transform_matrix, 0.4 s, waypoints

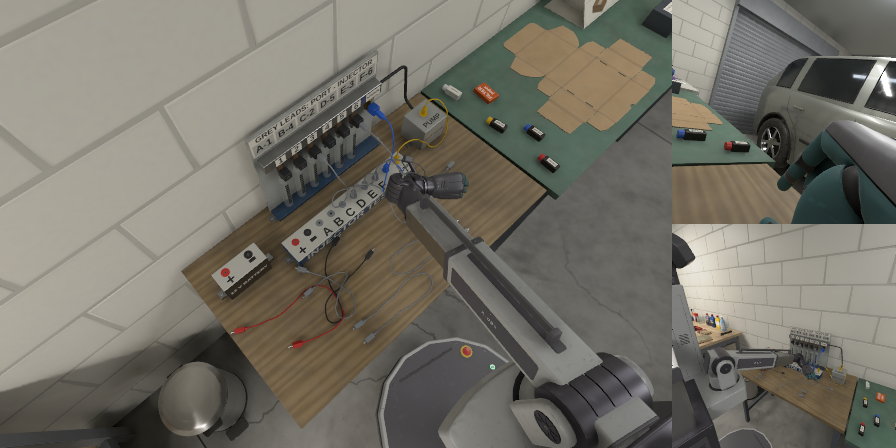R 621 -247 887, 9 -62 -78, -54 -69 49, 12, tips 15 26 122, 15 70 123, 7 36 87, -9 32 78, -18 32 70. Base. Camera 240 375 1949, 38 -20 -90, -50 -87 -2
matrix: 0.836 -0.541 0.092 0.621 -0.376 -0.686 -0.622 -0.247 0.400 0.486 -0.777 0.887; gripper: 0.012; thumb: 0.015 0.026 0.122; index: 0.015 0.070 0.123; middle: 0.007 0.036 0.087; ring: -0.009 0.032 0.078; little: -0.018 0.032 0.070
base: 0.000 0.000 0.000

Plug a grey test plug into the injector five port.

matrix: 0.492 -0.856 0.159 0.666 -0.674 -0.490 -0.553 -0.275 0.551 0.164 -0.818 0.863; thumb: 0.016 0.025 0.121; middle: 0.007 0.037 0.087; ring: -0.009 0.031 0.077; little: -0.018 0.033 0.071
